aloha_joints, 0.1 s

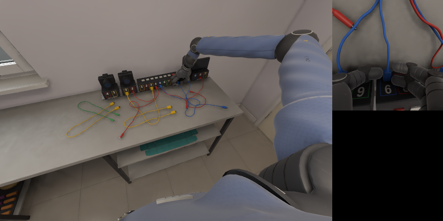R joints 91 52 -105 87 -56 -3 36, 917 -401 38, 31 14 -94, 0 99 15, 18, tips 0 -21 158, 15 19 160, -15 19 160. Torso joints 742. Base. Head -19 49. Camera 131 -33 695, 62 -21 -76, -32 -95 0
[1.586, 0.908, -1.829, 1.522, -0.984, -0.051, 0.629, 0.12, 0.000, -0.021, 0.158, 0.015, 0.019, 0.160, -0.015, 0.019, 0.160, 0.742, 0.000, 0.000, 0.000, -0.325, 0.851]

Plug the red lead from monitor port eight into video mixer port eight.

[1.589, 0.910, -1.828, 1.526, -0.988, -0.051, 0.630, 0.11, 0.000, -0.021, 0.159, 0.015, 0.019, 0.160, -0.015, 0.019, 0.160, 0.742, 0.000, 0.000, 0.000, -0.325, 0.851]
